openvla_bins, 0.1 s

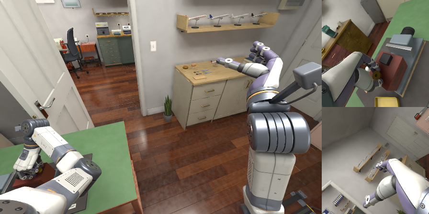R 210 -142 352, -42 -70 58, 90 -40 17, 96, tips 15 -12 123, 21 106 124, 4 106 125, -13 107 122, -28 104 102. L -584 296 617, -1 77 64, 30 -61 74, 22, tips 17 -25 125, 24 -60 126, 7 -64 126, -10 -43 56, -22 -42 51. Base. Camera 778, 0 -77 -63

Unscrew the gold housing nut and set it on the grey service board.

128 128 128 128 128 128 255 128 128 128 128 128 128 128 128 128 128 128 128 128 128 128 128 128 127 128 153 150 78 128 130 128 128 126 128 128 126 128 128 128 128 128 128 128 128 128 128
